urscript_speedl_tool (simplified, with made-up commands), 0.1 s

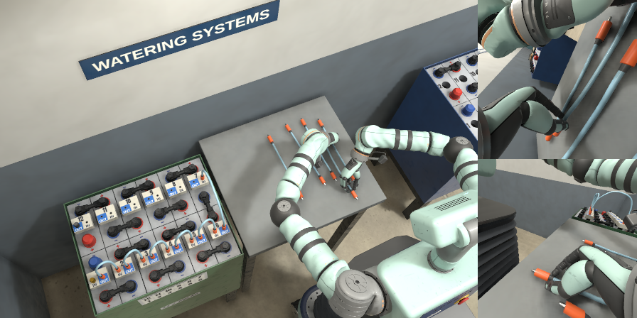R 433 1532 639, 24 84 -48, -91 2 -41, 4, tips 13 27 104, 13 51 105, 5 36 62. L 351 1516 820, -11 93 35, -92 4 -40, 0, tips 12 -30 105, 14 -47 106, 6 -37 54. Base. Camera 2394, 2 90 44, 100 -2 0

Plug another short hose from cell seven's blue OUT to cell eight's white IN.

right: speedl(in_tool([0.000, 0.000, 0.000, 0.00, 0.00, 0.00]), a=5)
right: rq_move(255)
right: set_thumb([0.003, 0.035, -0.010])
right: set_index([0.010, -0.042, -0.013])
right: set_middle([-0.002, 0.001, -0.021])
left: speedl(in_tool([0.000, 0.000, 0.000, 0.00, 0.00, 0.00]), a=5)
left: rq_move(255)
left: set_thumb([0.000, 0.000, 0.000])
left: set_index([0.000, 0.000, 0.000])
left: set_middle([0.000, 0.000, 0.000])
set_base([0.000, 0.000, 0.00])
